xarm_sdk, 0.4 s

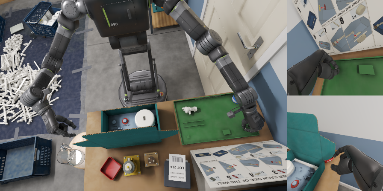R 569 -282 1061, 15 59 -79, 98 3 20, 5, tips 15 38 124, 21 80 126, 5 36 72, -9 33 67, -20 34 62. L 635 558 878, 5 3 -100, -86 -50 -6, 0, tips 15 -38 124, 17 -52 125, 6 -44 68, -10 -41 60, -22 -40 54. Base. Camera 790 110 1776, -43 -6 -90, 10 99 -11
right.set_servo_cartesian([569.2, -282.5, 1060.6, 165.6, -34.9, 100.0])
right.set_gripper_position(42)
right.move_thumb(15.2, 38.0, 124.4)
right.move_index(21.4, 79.7, 125.7)
right.move_middle(5.3, 35.6, 72.2)
right.move_ring(-9.3, 32.8, 67.0)
right.move_little(-19.6, 33.5, 62.5)
left.set_servo_cartesian([634.6, 557.9, 878.0, -176.7, 0.0, -59.7])
left.set_gripper_position(0)
left.move_thumb(15.0, -38.3, 124.2)
left.move_index(17.1, -52.1, 125.2)
left.move_middle(6.2, -44.3, 67.7)
left.move_ring(-9.7, -41.1, 60.0)
left.move_little(-21.5, -40.2, 54.2)
base.move(0.0, 0.0, 0.0)

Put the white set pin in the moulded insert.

right.set_servo_cartesian([569.3, -282.4, 1060.5, 165.6, -34.8, 100.0])
right.move_thumb(15.2, 38.2, 124.3)
right.move_index(21.5, 79.6, 126.3)
right.move_middle(5.3, 35.3, 72.5)
right.move_ring(-8.8, 32.3, 67.9)
right.move_little(-18.2, 33.5, 62.7)
left.set_servo_cartesian([631.3, 539.2, 907.5, -176.9, 0.1, -61.2])
left.move_thumb(15.1, -42.5, 122.5)
left.move_index(17.5, -47.9, 124.0)
left.move_middle(6.2, -44.3, 67.6)
left.move_ring(-9.7, -41.3, 59.9)
left.move_little(-21.3, -40.2, 54.1)
base.move(0.0, 0.1, 0.0)
